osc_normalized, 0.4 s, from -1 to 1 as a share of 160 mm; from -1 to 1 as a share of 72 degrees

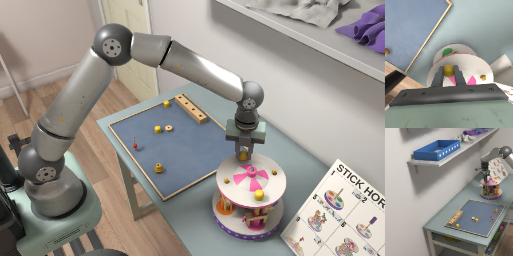R 561 -238 964, 0 0 -100, 71 -71 0, 24. Camera 55 -749 1708, 40 63 -67, 83 -56 -3

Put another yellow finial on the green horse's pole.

[0.002, 0.001, -0.057, 0.000, 0.000, 0.000, 0.74]
